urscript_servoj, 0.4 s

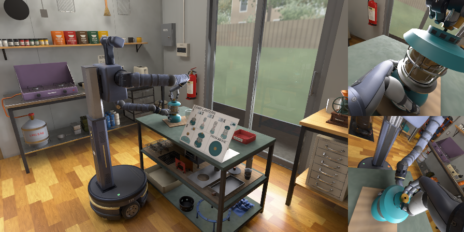R joints 85 22 -91 53 123 -96 -108, 568 -132 963, 0 0 -100, -75 66 0, 20, tips 14 28 124, 21 64 125, 4 61 125, -13 57 122, -27 60 110. L joints 18 -2 -51 77 -36 -43 124, 563 -122 787, 44 -70 -57, -85 -53 0, 96, tips 16 20 120, 21 -112 121, 5 -113 123, -12 -110 120, -28 -103 103. Torso joints 718. Base. Camera -606 -1650 1503, 57 74 -35, 79 -61 -1
servoj([1.4760, 0.3875, -1.5900, 0.9237, 2.1495, -1.6785, -1.8786]) # right
rq_move(203) # right
set_thumb([0.014, 0.028, 0.124]) # right
set_index([0.021, 0.064, 0.125]) # right
set_middle([0.004, 0.061, 0.125]) # right
set_ring([-0.013, 0.057, 0.122]) # right
set_little([-0.027, 0.060, 0.110]) # right
servoj([0.3073, -0.0331, -0.8901, 1.3418, -0.6218, -0.7430, 2.1677]) # left
rq_move(0) # left
set_thumb([0.016, 0.020, 0.120]) # left
set_index([0.021, -0.112, 0.121]) # left
set_middle([0.005, -0.113, 0.123]) # left
set_ring([-0.012, -0.110, 0.120]) # left
set_little([-0.028, -0.103, 0.103]) # left
set_torso([0.718])
set_base([0.000, 0.000, 0.0000])

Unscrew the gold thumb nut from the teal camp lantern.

servoj([1.4899, 0.3928, -1.5810, 0.9312, 2.1508, -1.6916, -1.8648]) # right
rq_move(242) # right
set_thumb([0.016, 0.040, 0.121]) # right
set_index([0.021, 0.057, 0.123]) # right
set_middle([0.004, 0.058, 0.124]) # right
servoj([0.3080, -0.0358, -0.8897, 1.3339, -0.6290, -0.7409, 2.1719]) # left
set_thumb([0.012, 0.012, 0.121]) # left
set_index([0.020, -0.109, 0.122]) # left
set_middle([0.005, -0.106, 0.124]) # left
set_ring([-0.012, -0.106, 0.121]) # left
set_little([-0.029, -0.104, 0.102]) # left
set_base([0.000, 0.000, -0.0002])
